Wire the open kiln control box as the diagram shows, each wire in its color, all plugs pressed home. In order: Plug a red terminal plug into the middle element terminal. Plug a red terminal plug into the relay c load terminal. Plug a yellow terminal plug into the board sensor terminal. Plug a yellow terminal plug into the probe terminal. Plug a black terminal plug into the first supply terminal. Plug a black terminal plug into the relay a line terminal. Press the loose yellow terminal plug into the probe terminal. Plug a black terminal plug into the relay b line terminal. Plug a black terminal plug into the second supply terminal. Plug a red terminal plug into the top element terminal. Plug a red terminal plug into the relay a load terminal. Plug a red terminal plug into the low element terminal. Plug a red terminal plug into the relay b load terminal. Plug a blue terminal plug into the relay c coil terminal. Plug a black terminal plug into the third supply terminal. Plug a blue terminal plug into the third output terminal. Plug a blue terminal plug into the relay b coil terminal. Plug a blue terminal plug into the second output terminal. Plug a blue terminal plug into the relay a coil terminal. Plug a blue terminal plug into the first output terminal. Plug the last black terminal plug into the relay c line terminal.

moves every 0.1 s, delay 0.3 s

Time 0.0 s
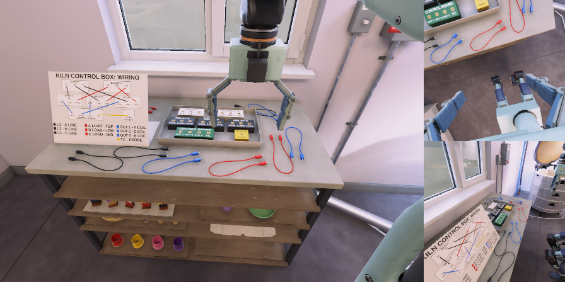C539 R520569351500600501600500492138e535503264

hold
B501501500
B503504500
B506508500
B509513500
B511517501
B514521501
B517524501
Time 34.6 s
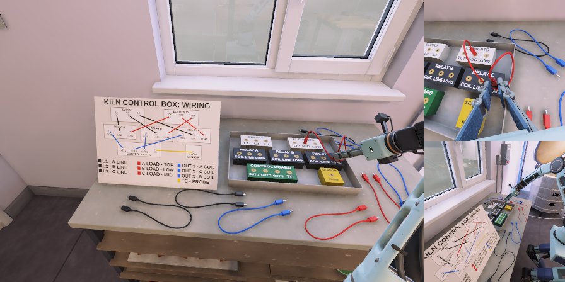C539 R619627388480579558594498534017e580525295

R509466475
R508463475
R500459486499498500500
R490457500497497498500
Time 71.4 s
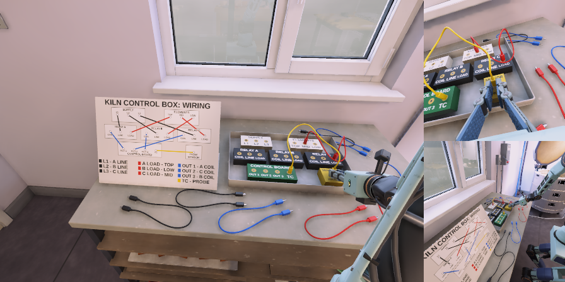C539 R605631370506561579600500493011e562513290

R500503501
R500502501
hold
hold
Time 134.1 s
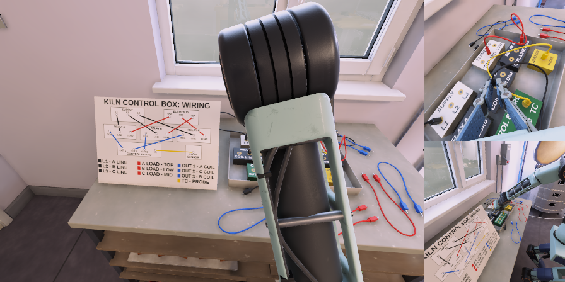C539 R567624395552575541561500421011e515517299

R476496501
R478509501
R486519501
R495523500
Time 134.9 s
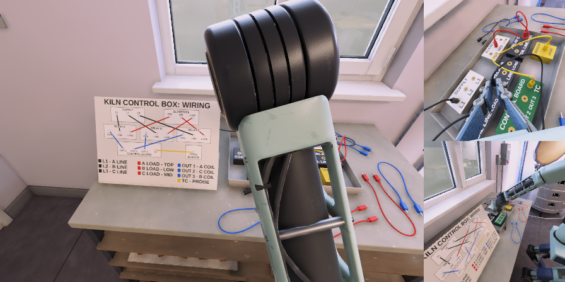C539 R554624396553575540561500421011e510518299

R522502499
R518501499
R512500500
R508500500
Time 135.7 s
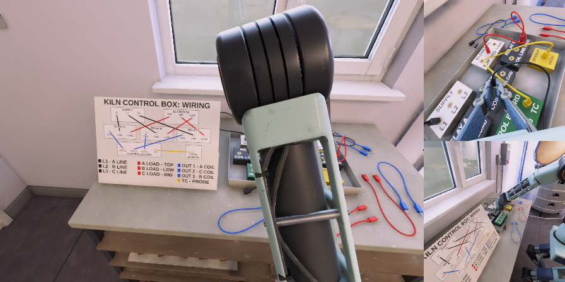C539 R568627396552575541561500421011e514519302

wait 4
R500501500
hold
R501502500
R500503500
R500504500
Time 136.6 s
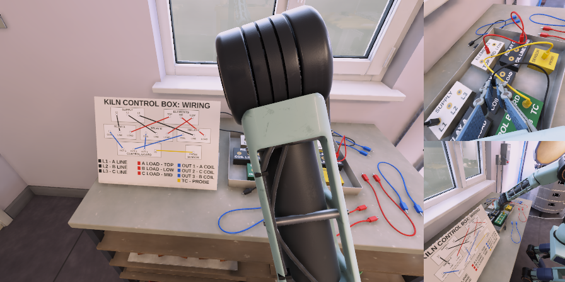C539 R568628396552575541561500421011e514519302

R500504500
R500504500
hold
hold
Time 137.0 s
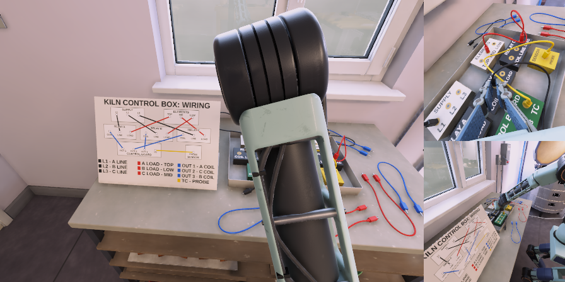C539 R568629396552575541561500421011e513520303

R500506500500500500500
R500509500
R500512500
R500513500
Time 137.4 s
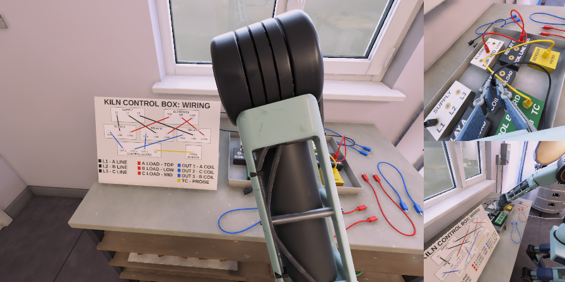C539 R568629396553575541561500421011e513520303

R500512500
hold
R501505500
R501501500
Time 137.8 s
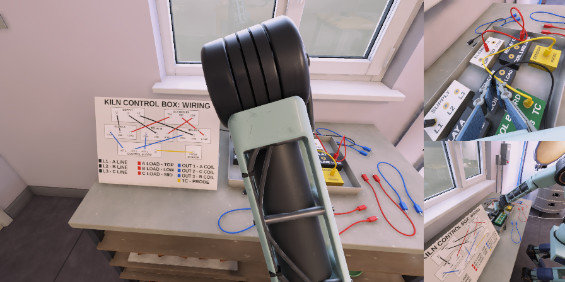C539 R568631396553574542561501421011e511521304

R500500500
R500499500
hold
hold
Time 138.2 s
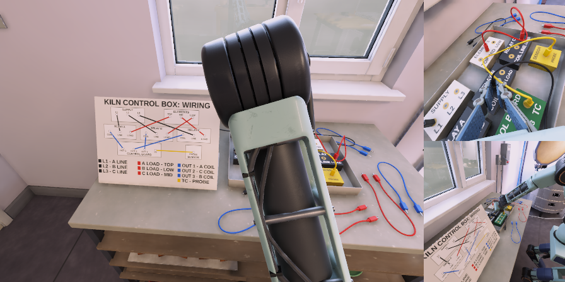C539 R568631396553574541561500421011e512521304

R500500500500500500510
R500500500500500500506
hold
hold
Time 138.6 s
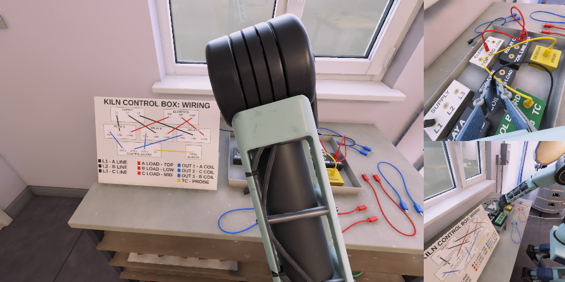C539 R568631396553575541561500421011e512521304

R497497498
R494493495
R490486492
R487481490e507486480
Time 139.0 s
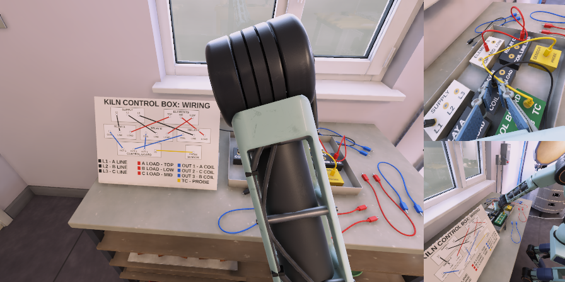C539 R568631396553575541561500421017e512521304

R483476487
R481473485
R477469483
R475466481
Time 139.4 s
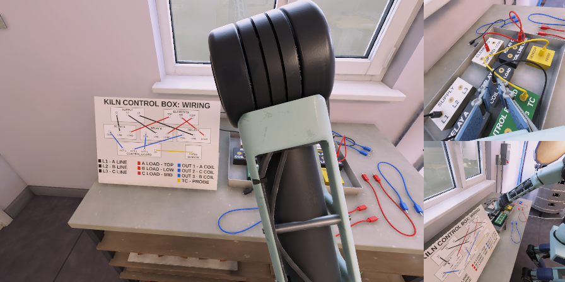C539 R563624392553574541561501421017e514515295

R476464481
R478463483
R484465488
R492470494
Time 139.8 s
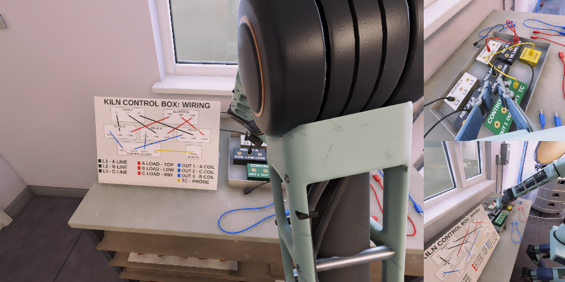C539 R554612385552574541561501421017e518509284

R496475498
R498478499
R499484500500500500500
R500490500
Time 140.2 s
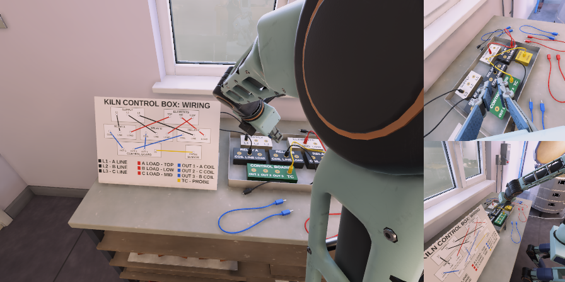C539 R548595379552575541561501421017e525505272

R500495500
hold
hold
hold
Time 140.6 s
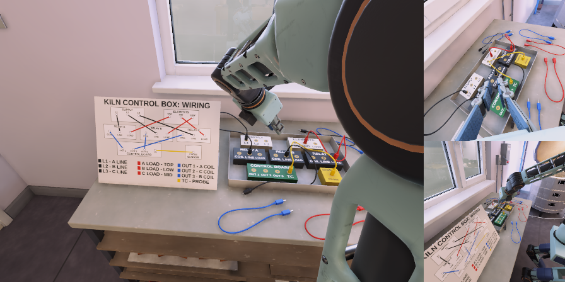C539 R547589379552575541561501421017e527504271

B499500500
B490500502
B477500504
B467500505
B469500505
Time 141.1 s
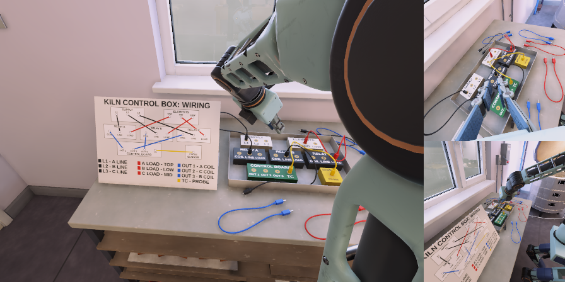C539 R547589379552575541561501421017e527504271

B481500503
hold
hold
hold
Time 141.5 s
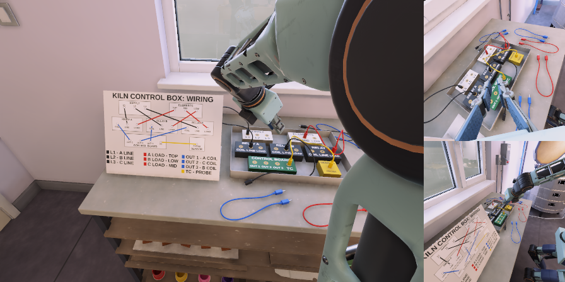C539 R547589379553574541561501421017e527504270

hold
hold
R496492498497505499500
R490485495494510499500
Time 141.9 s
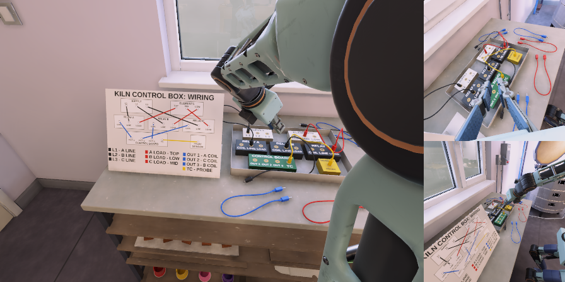C539 R547589379552575541561501421017e527504271

R478488489493516505500
R470496481495521512500
R471510479499519519500
R477524481504514526500
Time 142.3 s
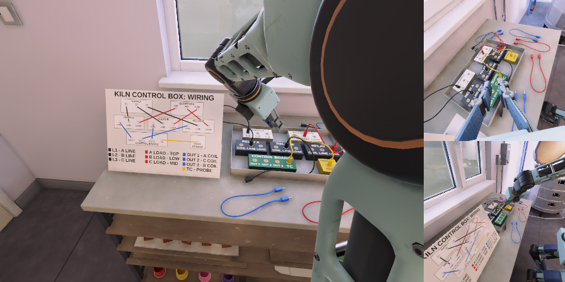C539 R545586378556576534555497417017e524505273

R484537484508510529500
R488546487510507530500
R491555491509505528500
R494559493508504525500
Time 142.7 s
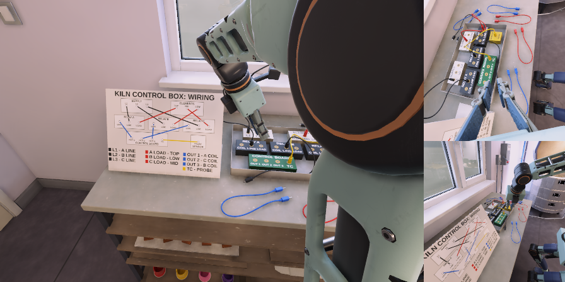C539 R533591370535591521530510405017e527504271

R497554497507502518500
R500543499505501511500
R501531500502501505500
R501522500
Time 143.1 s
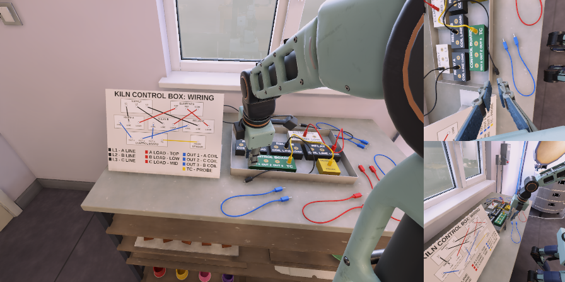C539 R529615366501595531515530406017e532504270

R500512500
R500504499
hold
hold
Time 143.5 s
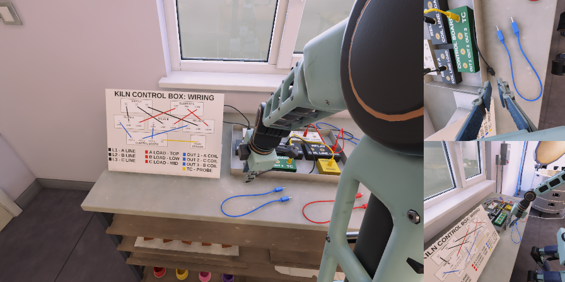C539 R529627366496594533512534407017e529505276

R501502502
R502505504
R502508506500499500500
R502511506
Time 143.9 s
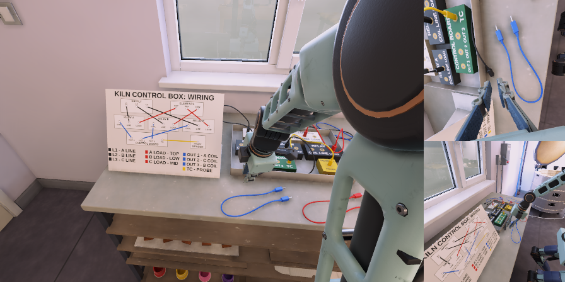C539 R529628366496594534512534407017e529505276

R501514507
R501516507
R501515506
R500512505
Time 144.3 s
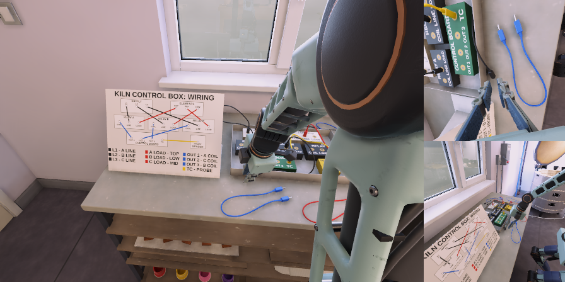C539 R530632369495594533513534407017e527507282

R499509504
R499506503
hold
hold
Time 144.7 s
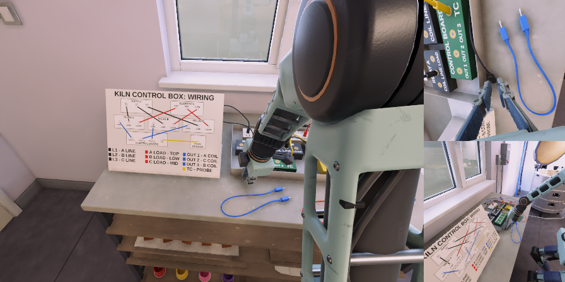C539 R530638371495594533513534407017e526509287

hold
R500500499500500500483
hold
R500500500
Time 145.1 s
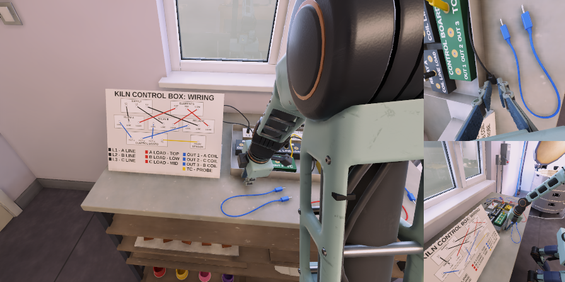C539 R530639372495594534513534407017e526509288

hold
hold
hold
hold
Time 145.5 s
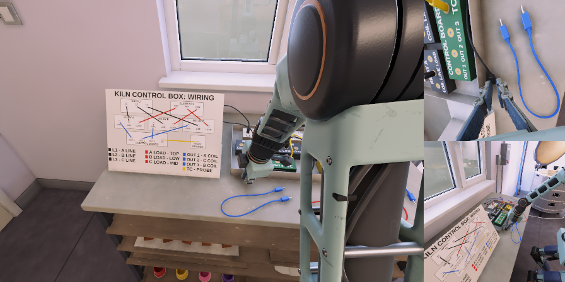C539 R530639372495594534513534407012e526509288

hold
R497498498
R494496496
R489494493
R484494492498501502500
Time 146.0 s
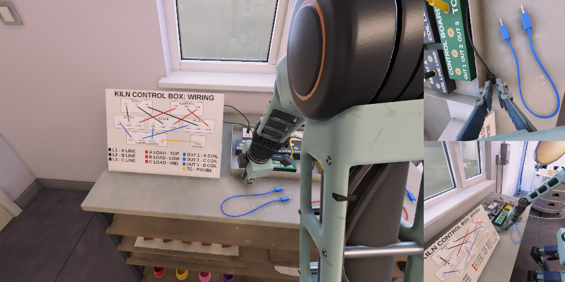C539 R530639371495594534513534407011e526509287

R481495493492504506500
R481497496485508510500
R481500499481510512500e490512526
R481502501480510513500
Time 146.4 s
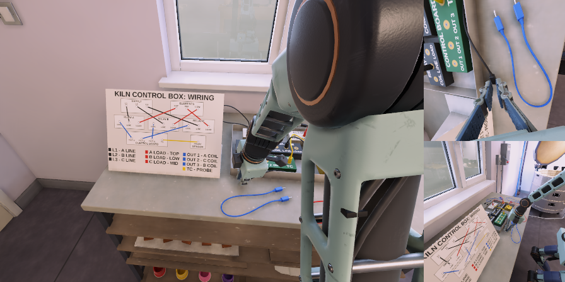C539 R523636368492595529509530405011e525508285

R482504502484508511500
R487504502491505507500
R490504500497502503500
R493503500
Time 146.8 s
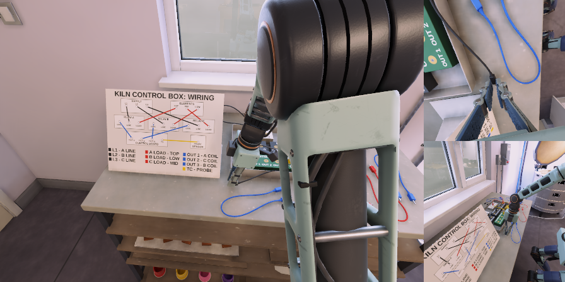C539 R516637368479598505493503400011e521514296

R496502500
R499501500
hold
hold
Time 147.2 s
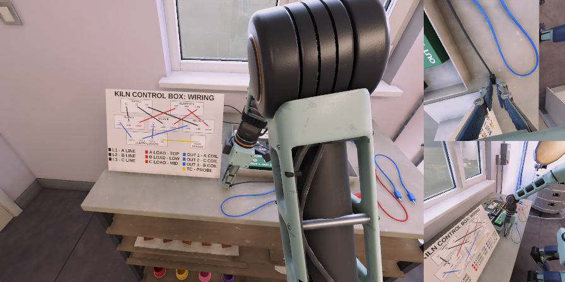C539 R512638368476597502491500400011e520515299

R500500500500500500515
hold
hold
hold
hold
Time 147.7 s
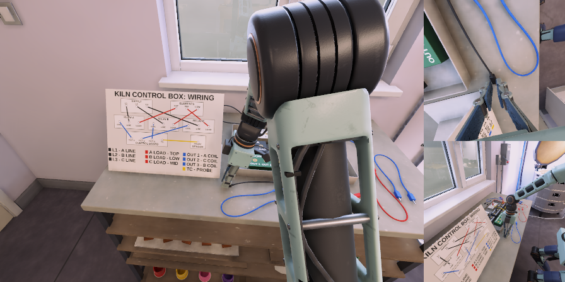C539 R512638368476597502491500400021e520515299

hold
R501498500
R502494500500500502500
R507490500500500506500
R513489499501500512500
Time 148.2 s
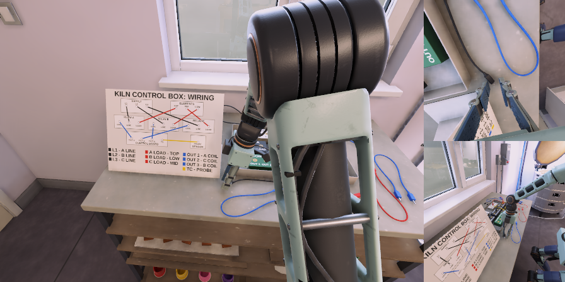C539 R512638368476597502491500400026e521515298

R518491499501500517500
R521495499502500521500
R522499500502500522500
R521500500502500520500
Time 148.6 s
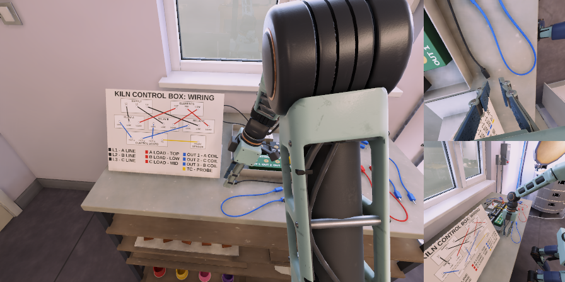C539 R516634368464593503491500400026e528514299

R516500500501500515500
R510500500501501510500
R505500500
R502501500500500502500
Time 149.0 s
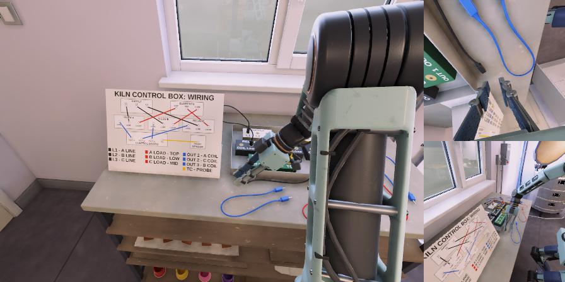C539 R525634368439579506491500400026e540519307

hold
hold
hold
hold
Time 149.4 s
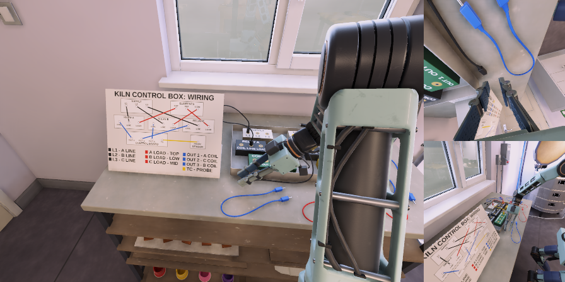C539 R527634368433574506491500400026e543521309

R500497500502498494500
R499494500503497486500
R497491501505495477500
R498490502507493469500
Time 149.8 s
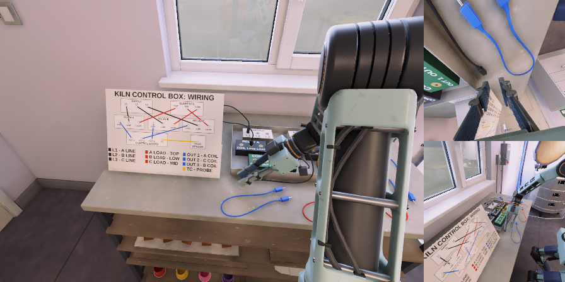C539 R527634368433574506491500400026e543521309

R497493502509492465500
R497497503509492466500
R498500503507494473500
R499501503505496482500
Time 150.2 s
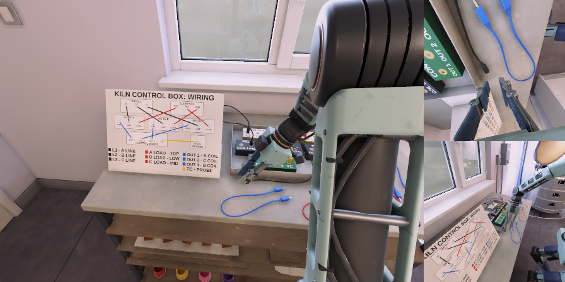C539 R527630368464593509502511401026e530511293

R500501502503498491500
hold
hold
R501504500499500500493
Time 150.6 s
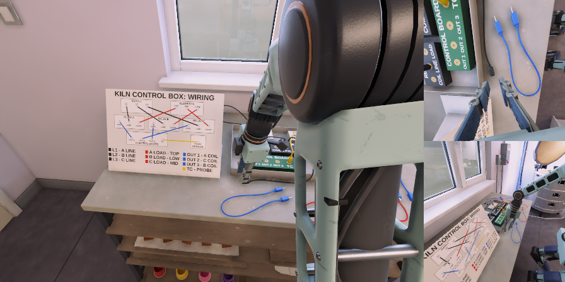C539 R525630370496598517514518403026e523509286

R501507501498501500500
R501511503497502499500
R501513504
R501515503499500500500
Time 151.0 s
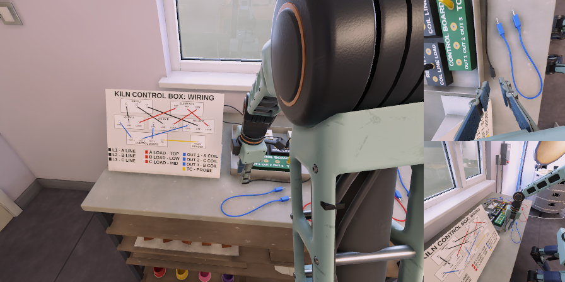C539 R526631370498599517514517402024e522510288

R501515502
R500513502
R500509501499501501500
R500504499495505504500
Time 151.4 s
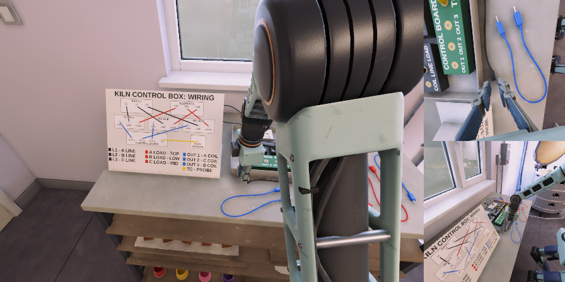C539 R526637371498599514513514402019e520513294

R501502498491509508500
R502501498490509509500
R504500498492508510500
R507500497496506519500
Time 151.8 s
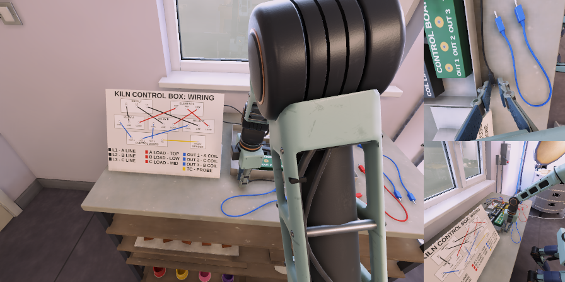C539 R526640371495599509508510401019e521515298

R510500498500505529500e541506516
R513499499502505535500e548512521
R511499500503504535500
R509499501503504528500
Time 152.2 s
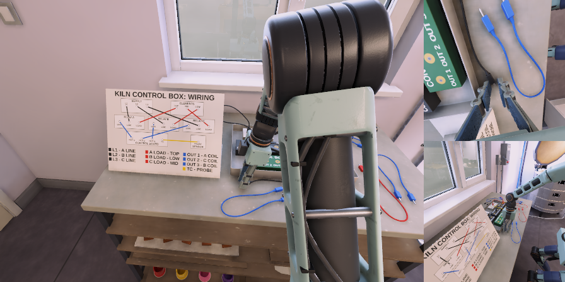C539 R529640370473596501496500400019e532518305

R507500500502503520500
R503500500501501510500
hold
R499500500500500501500
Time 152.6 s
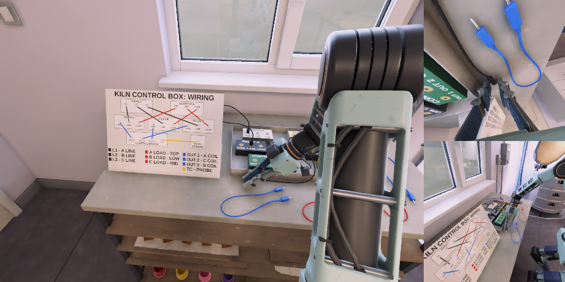C539 R533640370434575507490500400019e549525313

hold
hold
hold
R501500500500500499507
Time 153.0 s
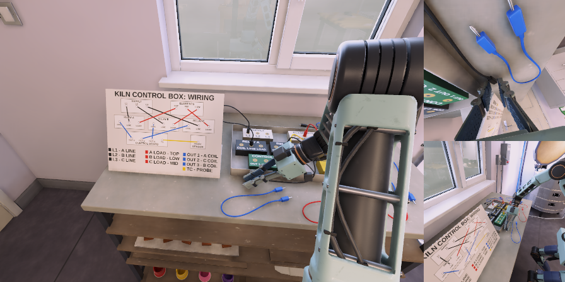C539 R533640370430571507490500401019e551526314

R501500501
R500500501500500500500
R501500501
R504500500
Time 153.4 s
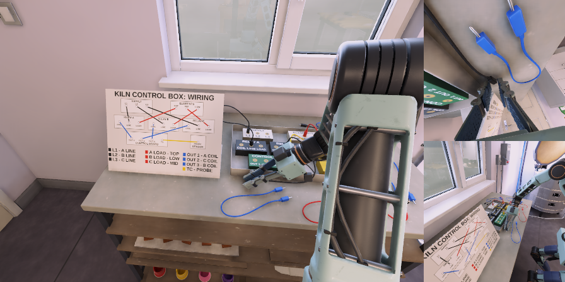C539 R533640370430571507490500401022e550526314

R507500500
R508500499
R506500499
R503500499
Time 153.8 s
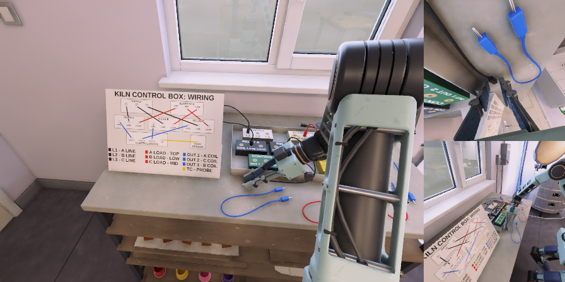C539 R535640370430571507490500401026e551527315

hold
hold
hold
hold
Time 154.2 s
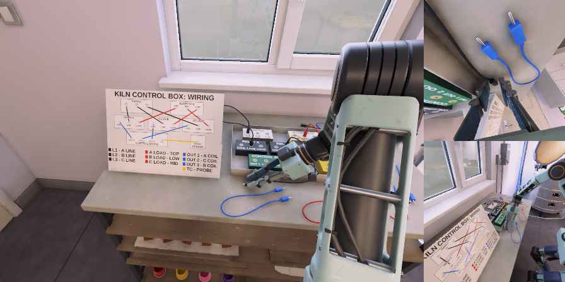C539 R537640370430571507490500401026e552527315

R499501501
R499502501
hold
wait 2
R500500500500500500474
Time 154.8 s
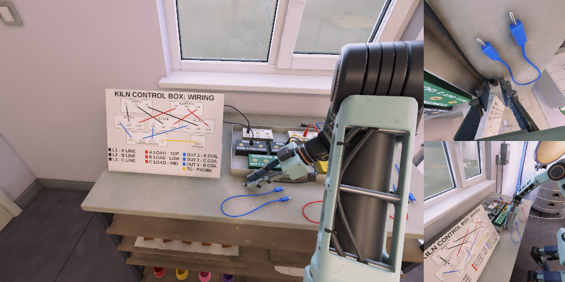C539 R537641370430571507490500401026e552527315

hold
hold
hold
hold
hold
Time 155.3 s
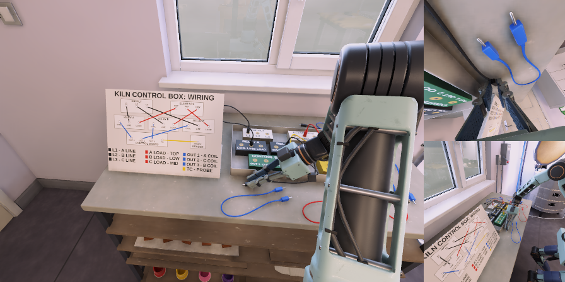C539 R536641370430571507490500401011e552527315

hold
hold
R500492500
R500482500
R501470502
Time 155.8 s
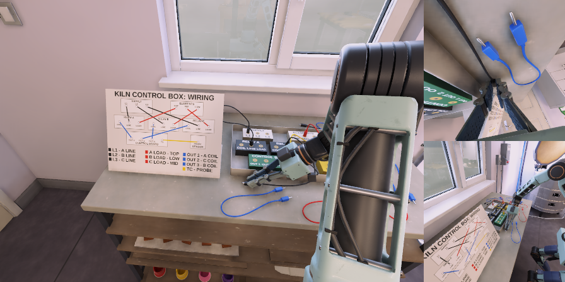C539 R536641370430571507490500401011e552527315

R501461505501500500500
R502450510505499501500
R504443514510497502500
R506443520519494501500
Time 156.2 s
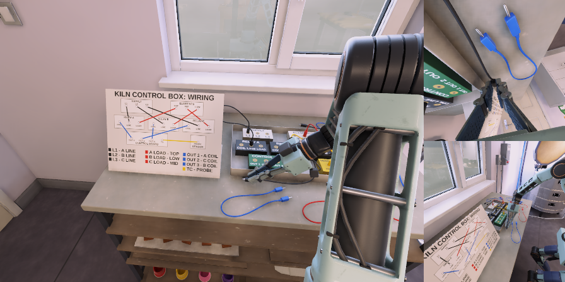C539 R537631371430571508489500401011e550522309

R506449523526492501500
R507457525529492499500
R508465527530492497500
R507472528530491494500
